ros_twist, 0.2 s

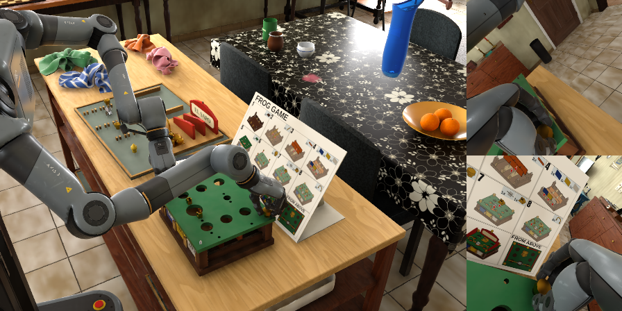R 683 -245 129, -1 0 -100, 99 -11 -1, 17, tips 16 29 123, 25 64 125, 6 63 124, -13 41 57. L 426 -52 128, 1 0 -100, -7 100 0, 16, tips 17 -30 123, 25 -62 124, 6 -64 124, -13 -41 58. Base. Camera 327 -1125 983, 23 78 -58, 96 -29 -1

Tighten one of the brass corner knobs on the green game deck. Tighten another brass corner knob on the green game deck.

right_twist: {linear: {x: 0.001, y: 0.002, z: -0.001}, angular: {x: -0.01, y: -0.01, z: -1.15}}
right_gripper: {position: 0.002}
right_thumb: {thumb_x: 0.002, thumb_y: 0.002, thumb_z: 0.001}
right_index: {index_x: 0.000, index_y: -0.001, index_z: 0.005}
right_middle: {middle_x: 0.000, middle_y: 0.000, middle_z: 0.000}
right_ring: {ring_x: -0.001, ring_y: 0.004, ring_z: -0.005}
left_twist: {linear: {x: 0.008, y: 0.010, z: 0.000}, angular: {x: 0.05, y: 0.01, z: -1.32}}
left_gripper: {position: 0.001}
left_thumb: {thumb_x: 0.000, thumb_y: 0.011, thumb_z: 0.001}
left_index: {index_x: 0.000, index_y: 0.000, index_z: 0.000}
left_middle: {middle_x: 0.000, middle_y: 0.000, middle_z: 0.000}
left_ring: {ring_x: -0.001, ring_y: -0.005, ring_z: -0.005}
cmd_vel: {linear: {x: 0.000, y: 0.000}, angular: {z: 0.00}}
